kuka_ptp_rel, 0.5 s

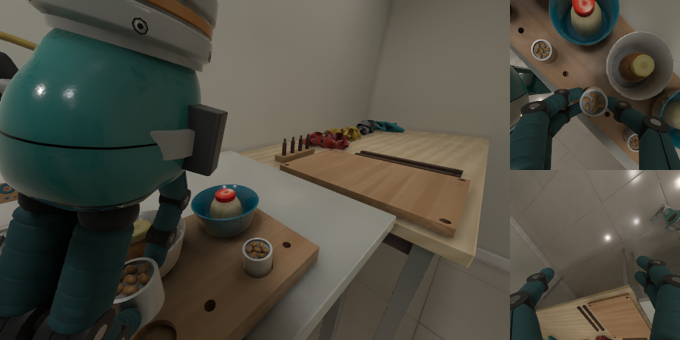R joints 62 135 -38 114 -62 89 70, 271 -503 346, 20 -17 -97, -47 85 -25, 112, tips 0 -65 145, 12 64 147, -12 63 147. L joints 108 52 -96 136 -80 80 114, 256 145 97, -7 25 -97, 97 22 -1, 28, tips 0 23 145, 12 -23 146, -12 -23 146. Torso joints 487. Base. Head 19 22. Camera 196 30 221, 88 31 -37, 33 -94 0

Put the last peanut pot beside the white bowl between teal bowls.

R: PTP_REL {A1 0.01, A2 0.02, A3 -0.10, A4 -0.01, A5 -0.01, A6 -0.04, A7 -0.07}
R: GRIP(112.7)
L: PTP_REL {A1 -2.67, A2 -3.05, A3 -2.08, A4 -0.17, A5 -4.17, A6 -1.41, A7 4.37}
L: GRIP(14.0)
